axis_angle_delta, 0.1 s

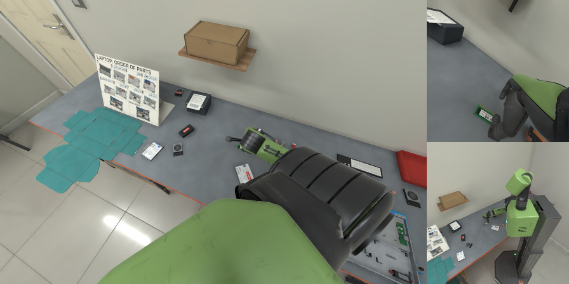R 329 -362 55, 1 -2 -100, 59 -80 3, 23, tips 16 20 106, 17 74 107, 6 44 74, -10 40 66. Base. Camera 107 -36 664, 44 -27 -86, -53 -85 0

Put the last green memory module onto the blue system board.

position: 0.0 0.0 -1.8; rotation: -0.88 -0.19 -0.43 0.1; gripper: 2.3; thumb: 0.0 -0.1 0.0; index: -0.1 -0.1 0.0; middle: 0.0 0.0 0.0; ring: 0.0 0.0 0.0
base: 0.0 0.0 0.0
